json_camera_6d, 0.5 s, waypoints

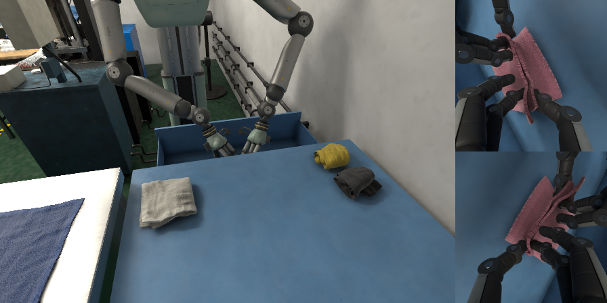R 0 54 1015, 47 85 23, 63 -14 -76, 2, tips 0 -14 147, 23 21 147, 0 6 148, -23 21 147. L 101 46 1024, -28 95 13, 43 1 90, 0, tips 0 6 144, 23 -33 146, 0 -12 149, -23 -32 146. Base. Camera 1378, -2 -78 -62
{"right": {"position": [0.000, 0.054, 1.015], "rotation": [0.612, -0.508, 0.606, 0.633, -0.145, -0.760], "gripper": 0.002, "thumb": [0.000, -0.014, 0.147], "index": [0.023, 0.021, 0.147], "middle": [0.000, 0.006, 0.148], "ring": [-0.023, 0.021, 0.147]}, "left": {"position": [0.101, 0.046, 1.024], "rotation": [-0.857, -0.304, 0.416, 0.435, 0.006, 0.900], "gripper": 0.000, "thumb": [0.000, 0.006, 0.144], "index": [0.023, -0.033, 0.146], "middle": [0.000, -0.012, 0.149], "ring": [-0.023, -0.032, 0.146]}, "base": [0.000, 0.000, 0.000]}

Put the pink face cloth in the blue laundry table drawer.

{"right": {"position": [0.000, 0.061, 1.026], "rotation": [0.612, -0.507, 0.607, 0.634, -0.144, -0.760], "gripper": 0.000, "thumb": [0.000, 0.002, 0.140], "index": [0.023, 0.021, 0.147], "middle": [0.000, -0.016, 0.137], "ring": [-0.023, 0.021, 0.147]}, "left": {"position": [0.102, 0.053, 1.036], "rotation": [-0.857, -0.303, 0.416, 0.435, 0.005, 0.900], "gripper": 0.000, "thumb": [0.000, -0.014, 0.131], "index": [0.023, -0.033, 0.147], "middle": [0.000, 0.009, 0.140], "ring": [-0.023, -0.033, 0.146]}, "base": [0.000, 0.000, 0.000]}
